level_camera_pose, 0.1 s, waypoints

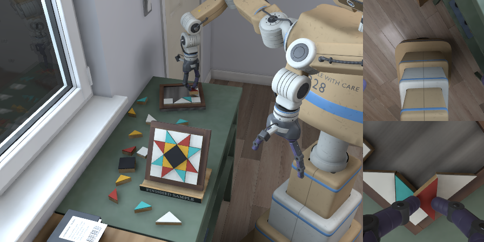R 21 830 1358, 0 100 0, 67 0 74, 12, tips 0 -12 146, 0 16 147. L 243 656 688, 0 100 0, -66 0 75, 126, tips 0 75 146, 0 -74 147. Base. Camera 1730, -2 60 80, 100 3 0
R505707590500600500567500574012t500500500i500500500 L561664422500600500434500575126t500500500i500500500 B500500500

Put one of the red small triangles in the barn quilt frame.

R505707590500600500568500573000t500513494i500480491
